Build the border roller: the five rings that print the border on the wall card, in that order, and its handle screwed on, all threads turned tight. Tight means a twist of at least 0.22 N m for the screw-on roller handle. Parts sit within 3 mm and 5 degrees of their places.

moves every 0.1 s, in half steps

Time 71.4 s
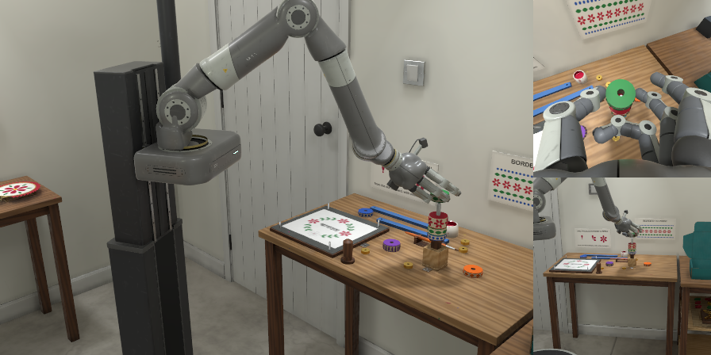C519 R617653648577561519524500403047t500461675i530555678m500532679r470475619e517524632

R499542497
R502544501
R500542500
R497528501
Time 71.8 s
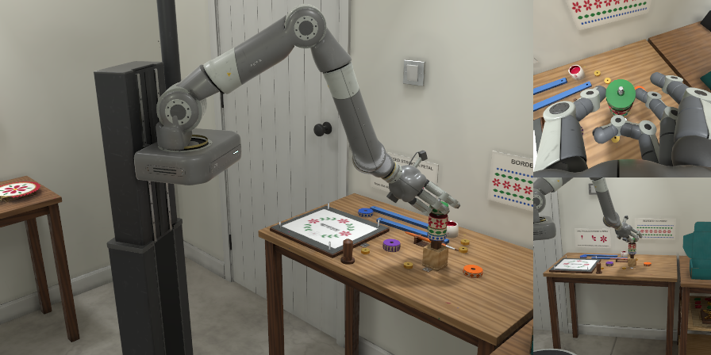C519 R617662648577561519524500403047t500461675i530555678m500532679r470475619e521531633

R497514501
R500504500
hold
hold
Rt500491500m500510500
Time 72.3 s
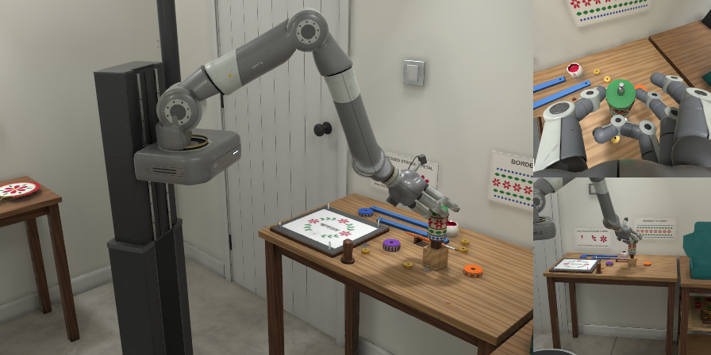C519 R617665648577561519524500403047t500461675i530555678m500532679r470475619e522533633

Rt500484500m500511501
Rt500481500m500512501
Rt500489500m500511500
Rt500499500m500507499
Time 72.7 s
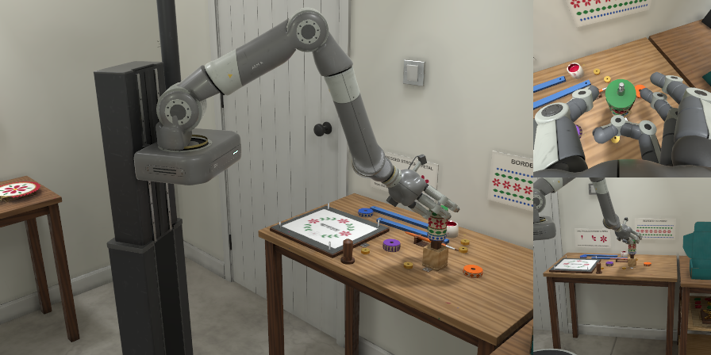C519 R617665648577561519524500403075t500446675i530555678m500544680r470475619e522533633

Rt500505500m500503498
hold
hold
hold
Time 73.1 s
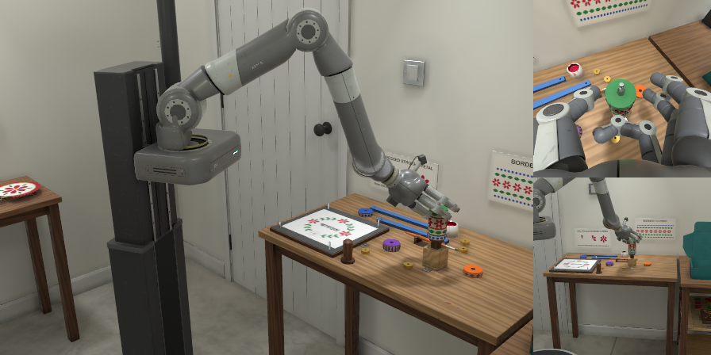C519 R617665648577561519524500403073t500450676i530555678m500547678r470475619e522533633

hold
R486492497
R469482495
R446470499500498500500
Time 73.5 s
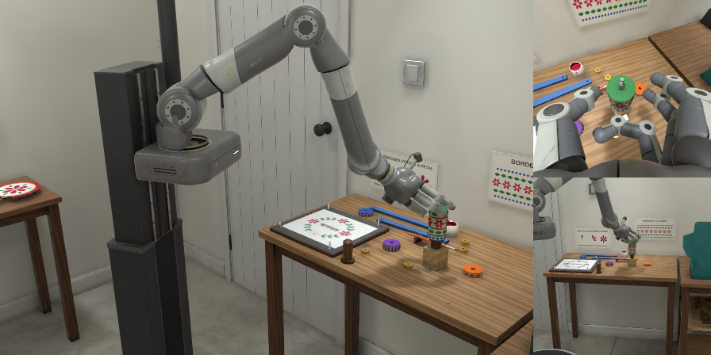C519 R614663647577561519524500403073t500450676i530555678m500547678r470475619e521530632

R429470510500494500500e470454505
R431484541497486501500
R442504572496476503500
R450514587497472505500
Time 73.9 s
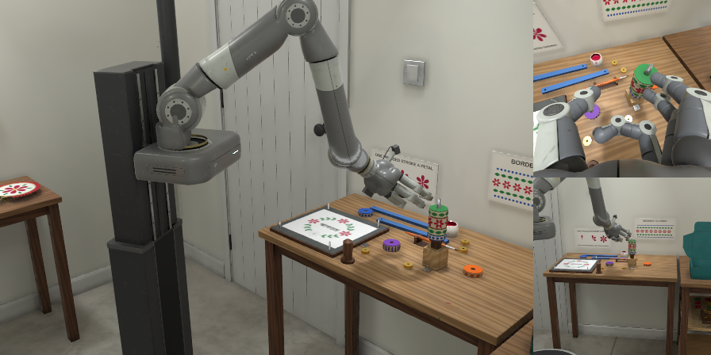C519 R598660658573562528536499407073t500450676i530555678m500547678r470475619e516523635

R452518588497472505500
R456518588497470505500e503506524
R460522590497466505500
R468526592495466504500
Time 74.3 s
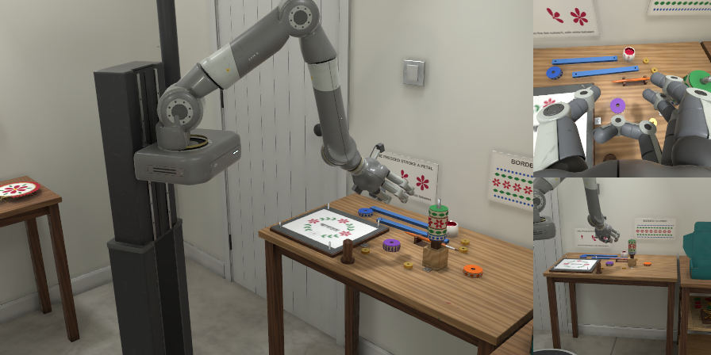C519 R588665679562566542557498418073t500450676i530555678m500547678r470475619e517524639

R473528592495468504500
R476530594497470505500e515526528
R480534595497470505500e517532532
R484534595498472504500e517536532
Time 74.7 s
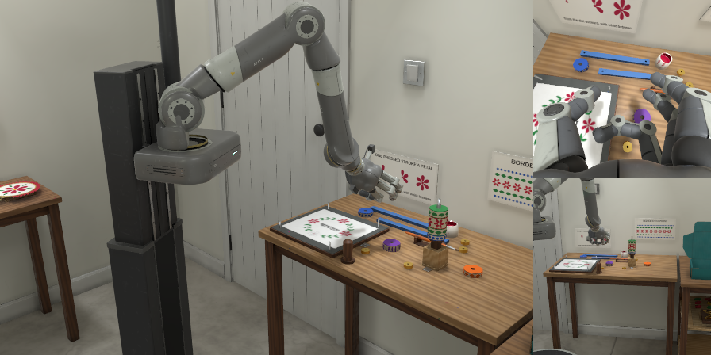C519 R583672700549569553575498434073t500450676i530555678m500547678r470475619e520530646

R487536595498474504500e517538532
R489536596498476504500e517540532
R491538595498478504500e517544532
R494540594498478504500e517550532
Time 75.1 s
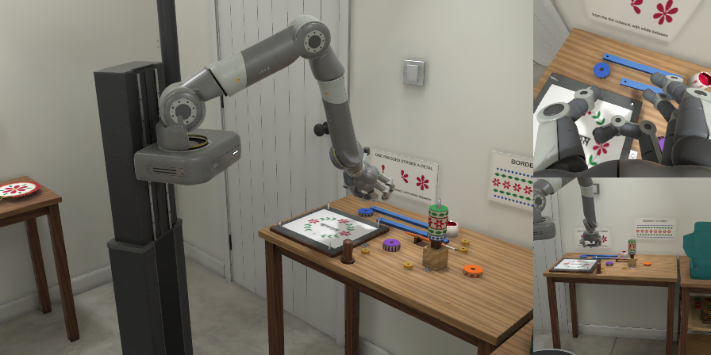C519 R580681722537571560586499449073t500450676i530555678m500547678r470475619e524540653

R497538593496478503500
R497536589497482501500
R496534581499484502500
R497526562499488502500
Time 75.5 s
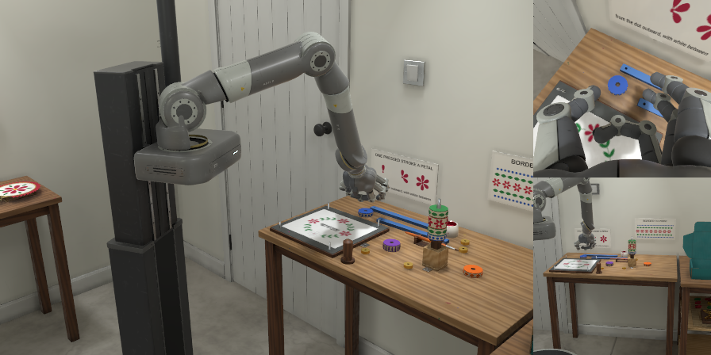C519 R579689741527573563592500461073t500450676i530555678m500547678r470475619e528552659

R501516537499492502500e507530508
R501508516e503514504
R500500504
hold
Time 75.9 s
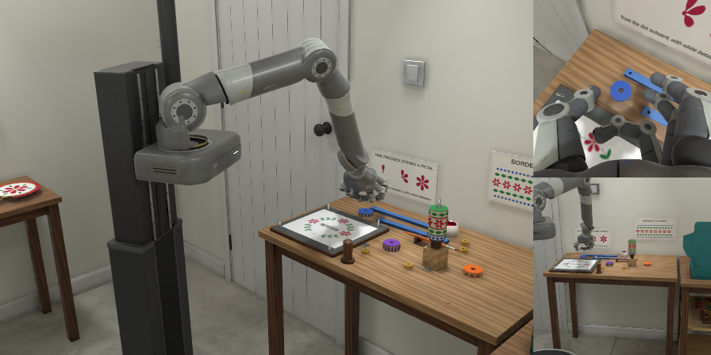C519 R579690745525573563593500463073t500450676i530555678m500547678r470475619e529556660

hold
R500500500
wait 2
R501510503
R503524508
